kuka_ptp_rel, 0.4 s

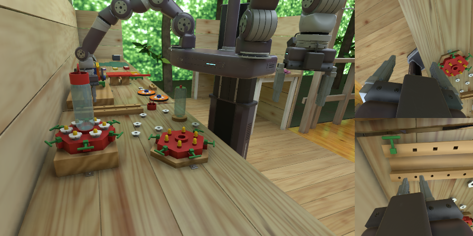R joints 37 49 46 50 7 38 64, 435 -447 86, 1 8 -100, -96 27 1, 30. L joints 54 18 9 130 1 22 -19, 236 423 267, 1 0 -100, 57 -82 0, 94. Torso joints 828. Base. Camera 819 589 405, -64 -67 -37, -73 68 4

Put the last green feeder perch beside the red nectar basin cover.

R: PTP_REL {A1 6.30, A2 17.82, A3 -14.18, A4 -14.02, A5 -0.42, A6 10.27, A7 1.43}
L: PTP_REL {A1 0.06, A2 0.00, A3 0.00, A4 0.00, A5 0.03, A6 -0.01, A7 -0.09}
